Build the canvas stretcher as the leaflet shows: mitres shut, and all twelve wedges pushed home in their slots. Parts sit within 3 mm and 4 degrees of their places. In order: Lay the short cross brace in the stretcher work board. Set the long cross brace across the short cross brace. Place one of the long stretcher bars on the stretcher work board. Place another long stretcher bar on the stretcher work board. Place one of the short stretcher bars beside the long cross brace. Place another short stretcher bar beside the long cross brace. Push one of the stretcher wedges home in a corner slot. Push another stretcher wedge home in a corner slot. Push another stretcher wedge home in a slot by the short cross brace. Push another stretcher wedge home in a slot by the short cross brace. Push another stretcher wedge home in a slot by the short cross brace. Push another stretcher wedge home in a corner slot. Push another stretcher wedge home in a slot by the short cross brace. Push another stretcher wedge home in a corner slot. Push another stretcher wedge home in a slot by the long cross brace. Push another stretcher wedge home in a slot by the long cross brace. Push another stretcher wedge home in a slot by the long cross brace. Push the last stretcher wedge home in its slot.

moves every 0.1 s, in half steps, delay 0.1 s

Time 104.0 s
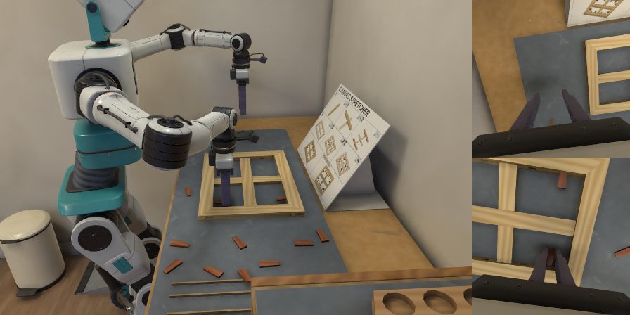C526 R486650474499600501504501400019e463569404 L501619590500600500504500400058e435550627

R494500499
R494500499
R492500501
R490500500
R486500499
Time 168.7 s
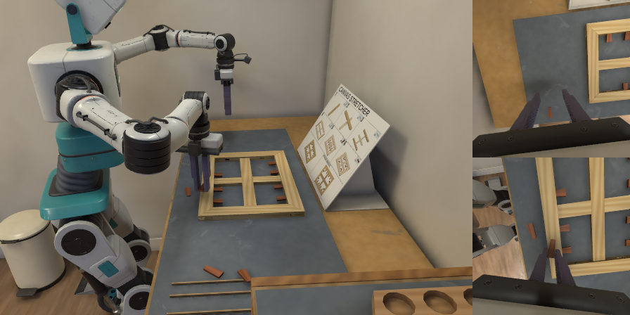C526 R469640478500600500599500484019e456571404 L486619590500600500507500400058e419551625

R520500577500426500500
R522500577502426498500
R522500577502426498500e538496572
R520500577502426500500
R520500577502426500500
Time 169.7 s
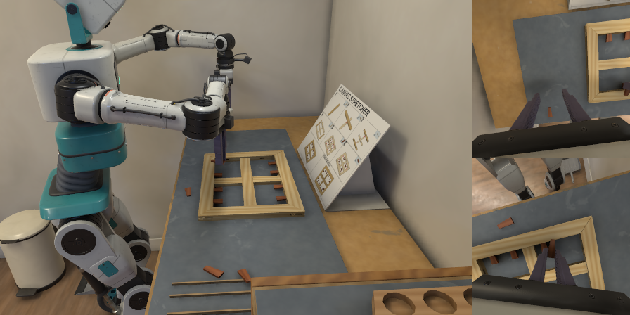C526 R481640522499600500530500596019e476573447 L485619590500600500507500400058e419551625

R511526541500460498500
R506534523502476498500
R504536511502490500500
R501532504500496500500
R500526502
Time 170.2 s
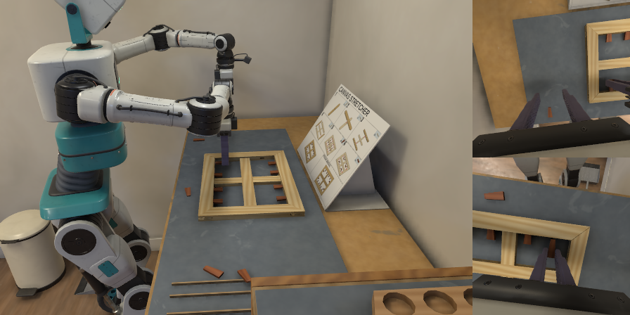C526 R484647531499600500497500600019e476576457 L486619590500600500507500400058e419551625

R498516500
R500508498
hold
hold
hold
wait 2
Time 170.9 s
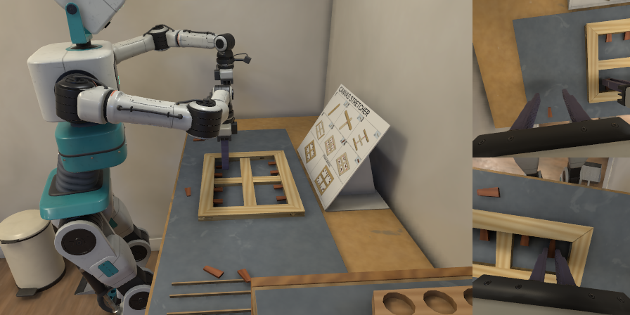C526 R484651532500600500496500600019e476577457 L485619590500600500507500400058e419551625

R502496498500502500509
R504490499
R500490498500502500500
R496496499
R494498501
R494500501
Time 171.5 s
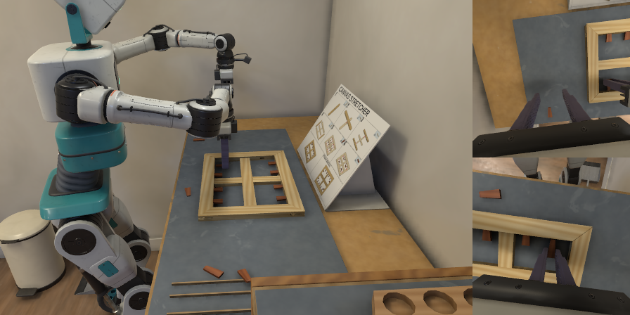C526 R484649531500600500497500600019e476577457 L485619590500600500507500400058e419551625

R492500499500500500509
R490500498
R488500500
R486500499
R486500499
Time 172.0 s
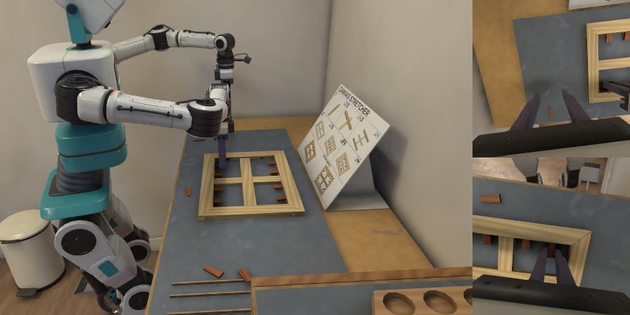C526 R481649531500600500497500600019e476577456 L486619590500600500507500400058e419551625

R486500499
R490500500
R494500499
R496500499
hold
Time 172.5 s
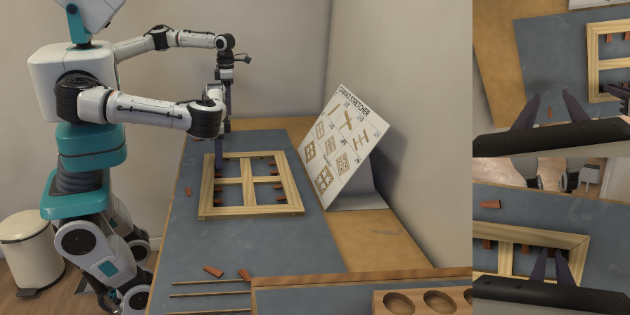C526 R478649531500600500497500600019e476577456 L486619590500600500507500400058e419551625

hold
hold
hold
hold
hold
R500500500500500500510
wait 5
R500496500
R500490500
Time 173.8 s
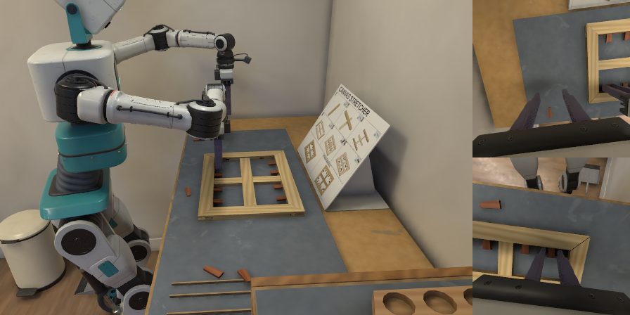C526 R478649531500600500497500600029e476577456 L486619590500600500507500400058e419551625

R498480498
R497472495500504500500
R492468486500514500500
R484470475498528500500
R477476461498542500500
